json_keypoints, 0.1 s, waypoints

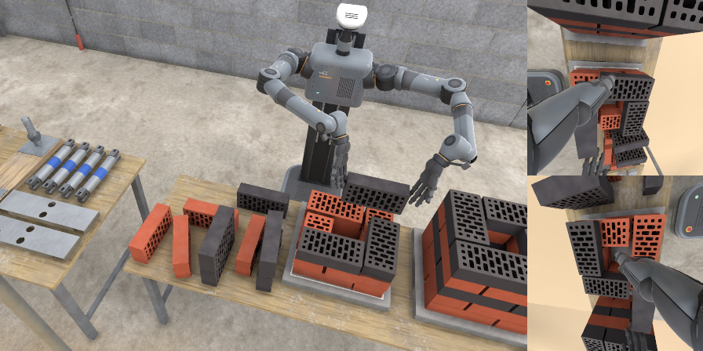R 663 132 456, 68 70 -22, -13 -18 -97, 27, tips 58 103 74, 33 141 99, 6 153 101, -23 153 85. L 669 357 455, 65 -73 -22, 12 -19 97, 28, tips 58 -103 74, 33 -143 97, 6 -153 101, -23 -153 84. Base. Camera 1698 -10 1455, -68 -13 -72, -24 97 5
{"right": {"points": [581.5, 47.9, 482.4, 666.1, 136.2, 478.9, 659.8, 127.6, 432.7], "thumb": [58.1, 103.0, 73.6], "index": [33.1, 140.9, 99.1], "middle": [5.6, 152.8, 101.4], "ring": [-22.9, 152.6, 84.9]}, "left": {"points": [591.5, 444.0, 481.1, 672.3, 352.2, 478.0, 666.6, 361.3, 431.1], "thumb": [58.0, -103.0, 73.9], "index": [33.3, -142.5, 96.6], "middle": [5.6, -152.6, 101.5], "ring": [-23.0, -153.4, 83.5]}, "base": [0.0, 0.0, 0.000]}

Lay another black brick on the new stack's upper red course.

{"right": {"points": [578.3, 64.7, 458.5, 667.9, 147.8, 464.9, 660.8, 145.0, 416.9], "thumb": [58.2, 102.9, 73.6], "index": [33.2, 143.5, 95.3], "middle": [5.6, 154.1, 100.9], "ring": [-19.3, 120.6, 115.5]}, "left": {"points": [589.9, 419.5, 454.4, 675.6, 332.3, 459.7, 668.6, 335.9, 412.0], "thumb": [58.0, -102.9, 74.0], "index": [33.2, -142.0, 96.8], "ring": [-19.4, -120.1, 115.6]}}
